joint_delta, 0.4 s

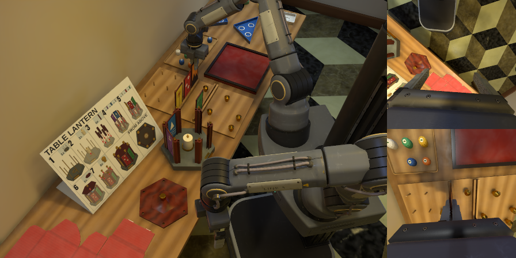R joints 70 29 24 91 -32 51 -85, 322 -575 928, 0 0 -100, -80 60 0, 3. L joints -10 15 -2 96 -20 73 15, 435 221 1124, 0 0 -100, 0 100 0, 110. Torso joints 575. Base. Camera 556 573 1987, -12 -60 -79, -98 20 0

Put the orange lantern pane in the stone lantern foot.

R503401528459567628453497 B500500500
